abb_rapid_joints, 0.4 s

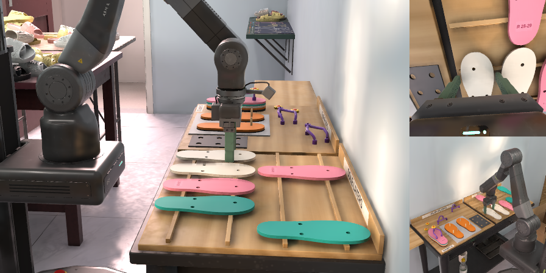R joints 1 35 102 0 44 0, 473 -72 37, 0 0 -100, 0 -100 0, 82. Torso joints 333. Base. Camera 531 -1320 459, -9 95 -30, 100 9 -1
MoveAbsJ [0.9,34.5,102.0,-0.3,43.6,-0.4], vmax, fine, tool0;
g_MoveTo 81.9;
Set_torso [333.2];
Set_base [0.0,0.0,0.0];

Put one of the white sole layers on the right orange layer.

MoveAbsJ [0.9,35.2,102.0,-0.4,43.1,-0.4], vmax, fine, tool0;
g_MoveTo 70.9;
Set_base [0.0,-0.1,0.0];
